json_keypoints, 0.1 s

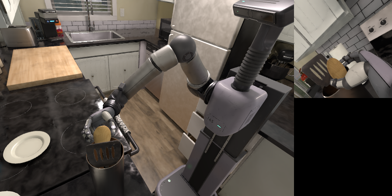R 586 -93 255, 19 98 -1, 98 -19 0, 46, tips 12 9 105, 20 68 105, 5 68 105, -8 37 47. Camera 661 198 599, -49 -64 -59, -83 56 8
{"arm": {"points": [563.6, -211.3, 256.9, 554.1, -87.2, 255.0, 618.8, -99.8, 255.3], "thumb": [11.8, 9.3, 104.6], "index": [19.7, 67.6, 105.5], "middle": [4.7, 67.8, 105.3], "ring": [-8.4, 36.6, 46.7]}}

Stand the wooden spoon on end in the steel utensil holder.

{"arm": {"points": [563.8, -211.1, 257.0, 550.7, -86.3, 255.1, 622.7, -100.3, 255.4], "thumb": [12.8, 4.3, 104.6], "index": [19.7, 73.2, 105.5], "middle": [4.7, 73.4, 105.3], "ring": [-8.4, 36.2, 47.7]}}
